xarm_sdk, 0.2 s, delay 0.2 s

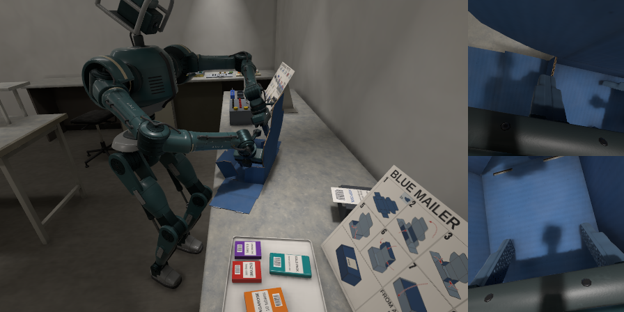R 502 0 18, -3 58 -81, 100 5 0, 90. L 530 133 93, 35 2 -94, 5 -100 0, 0. Base. Camera 794 -857 551, -36 81 -47, 92 39 -4
right.set_servo_cartesian([502.1, -0.2, 18.3, 179.9, -35.7, 92.8])
right.set_gripper_position(694)
left.set_servo_cartesian([530.3, 133.4, 92.5, 179.9, -20.8, 2.8])
left.set_gripper_position(0)
base.move(0.0, 0.0, 0.0)

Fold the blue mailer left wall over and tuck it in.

right.set_servo_cartesian([501.1, 0.8, 37.1, 180.2, -35.3, 92.6])
right.set_gripper_position(385)
left.set_servo_cartesian([532.7, 134.5, 82.7, 180.2, -20.2, 2.7])
left.set_gripper_position(3)
base.move(0.2, 0.0, 0.0)
